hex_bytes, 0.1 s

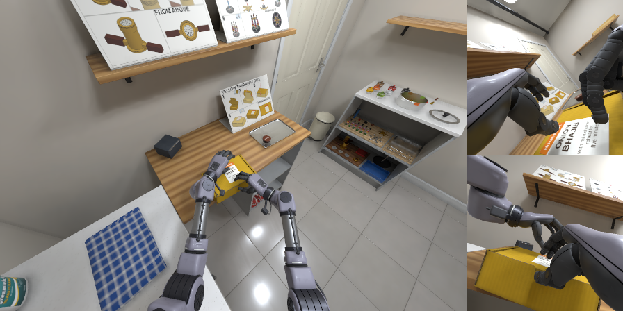R 26 673 383, -73 61 32, -34 -72 60, 35, tips 15 22 124, 23 72 125, 5 72 125, -11 40 66, -27 37 60. L -19 629 484, 38 64 67, -32 76 -56, 51, tips 15 -12 125, 23 -77 125, 5 -78 125, -14 -79 122, -35 -79 110. Base. Head 0 50. Camera 766, 0 77 64, 100 0 0

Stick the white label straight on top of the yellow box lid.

8008008008008008007518007F380080381C80080081E800800800800800800800800800800800800800826800800800800800800800800800800800800800800800800800800800800
